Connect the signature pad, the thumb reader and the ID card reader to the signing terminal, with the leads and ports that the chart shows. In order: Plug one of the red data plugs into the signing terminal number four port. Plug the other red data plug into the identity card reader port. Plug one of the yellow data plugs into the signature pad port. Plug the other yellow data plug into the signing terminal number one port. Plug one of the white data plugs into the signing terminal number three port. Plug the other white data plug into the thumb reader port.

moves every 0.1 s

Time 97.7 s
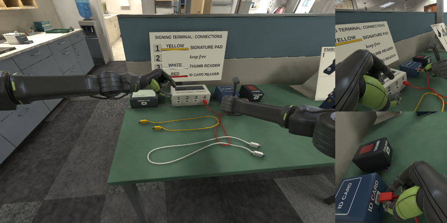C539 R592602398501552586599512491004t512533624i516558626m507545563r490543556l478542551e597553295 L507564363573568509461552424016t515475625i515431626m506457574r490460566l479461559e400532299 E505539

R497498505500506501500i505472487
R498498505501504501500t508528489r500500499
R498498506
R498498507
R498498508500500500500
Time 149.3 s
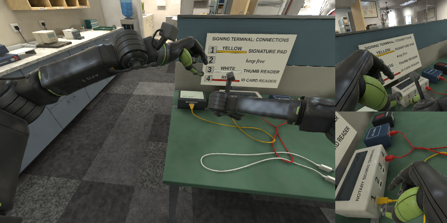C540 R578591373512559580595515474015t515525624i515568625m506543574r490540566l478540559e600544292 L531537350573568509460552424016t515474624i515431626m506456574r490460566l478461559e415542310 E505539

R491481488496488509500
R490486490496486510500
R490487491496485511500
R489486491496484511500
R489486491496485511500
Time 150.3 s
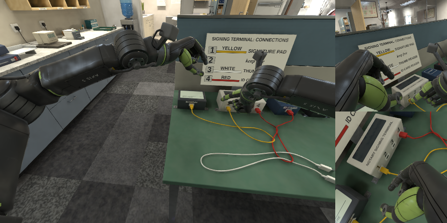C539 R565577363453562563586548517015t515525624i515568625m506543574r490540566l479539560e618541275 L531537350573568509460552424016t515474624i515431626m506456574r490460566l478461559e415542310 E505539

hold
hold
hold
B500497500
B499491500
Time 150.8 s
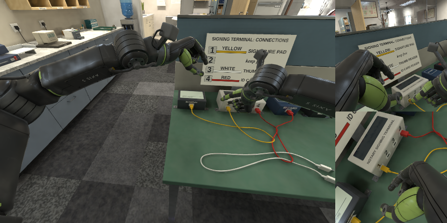C539 R565577363452562562586548518015t515525624i515568625m506543574r490540566l479539560e618541274 L531537350573568509461552424016t515474624i515431626m506456574r490460566l478461559e416542310 E505539

B498485500
B498479500
B497473500
B497467500
R501499499 B496462500
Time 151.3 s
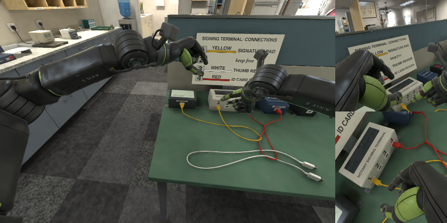C539 R565577363452562562586548518015t515525624i515568625m506543574r490540566l479539560e617541275 L531537350573568509461552424016t515474624i515431626m506456574r490460566l478461559e414542311 E505539

B496457501
B495452501
B495448500
B495444500
B494441500
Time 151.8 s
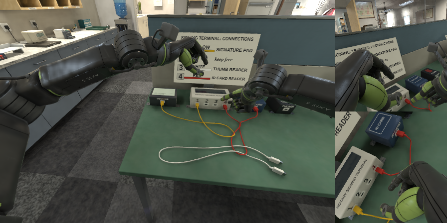C539 R565577363452562562586548518015t515525624i515568625m506543574r490540566l479539560e615541275 L531537350573568509461552424016t515474624i515431626m506456574r490460566l478461559e412542311 E505539

B494438500
B494436500
B493435500
B493434500
B493433501
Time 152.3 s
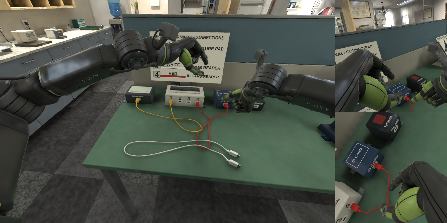C539 R565577363452562562586548518015t515525624i515568625m506543574r490540566l479539560e615541275 L531537350573568509460552424016t515474624i515431626m506456574r490460566l478461559e412542311 E505539

B494433501
B494433500
B494435500
B493437500
B494439500
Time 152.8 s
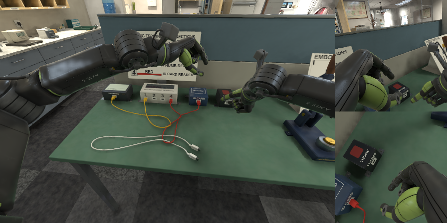C539 R565577363452562562586549518015t515525624i515568625m506543574r490540566l479539560e614541275 L531537350573568509460552424016t515474624i515431626m506456574r490460566l478461559e412542311 E505539

B494442500
B494445501
B495450501
B496454500
B496459500
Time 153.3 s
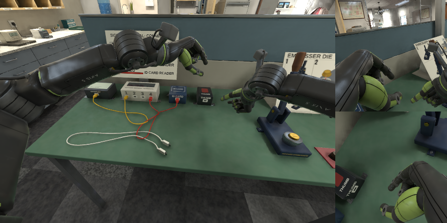C539 R565577363452562562586548518015t515525624i515568625m506543574r490540566l479539560e615541275 L531537351573568509460552424016t515474624i515431626m506456574r490460566l478461559e412542311 E505539

B496463500
B497469500
B498475500
B498481500
B498487500
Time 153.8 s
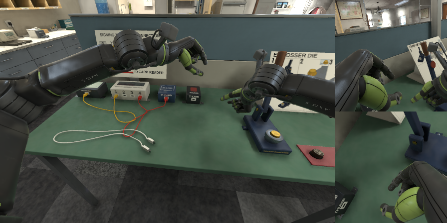C539 R565577363452562562586549518015t515525624i515568625m506543574r490540566l479539560e616541275 L530537351573568509460552424016t515474624i515431626m506456574r490460566l478461559e414542310 E505539

B499493500
hold
hold
hold
hold
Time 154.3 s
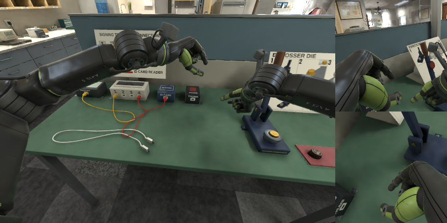C539 R565577363452562562586548518015t515525624i515568625m506543574r490540566l479539560e618541274 L531537350573568509461552424016t515474624i515431626m506456574r490460566l478461559e415542310 E505539

hold
R490500494501497498500 L494502499496499499500
R479501489502493496500 L488507500492497498500
R467503485503489493500 L481511502488495497500
R459504481503487491500 L478514502485495496500
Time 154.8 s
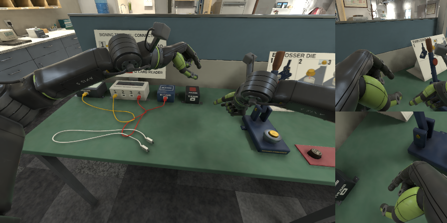C539 R554578358449564558586541530015t515525624i515568625m506543574r490540566l479539560e617540276 L525541351574567503466542416016t515474624i515431626m506456574r490460566l478461559e412544309 E505539

R456504478503485491500 L476515502483494495500
R456505478504485491500 L476516502482494495500
R456505478504485491500e483495516 L476516502483494496500
R456505478503485491500e480492517 L476516502483494496500
R456504478503485491500e477493518 L477516502483494496500
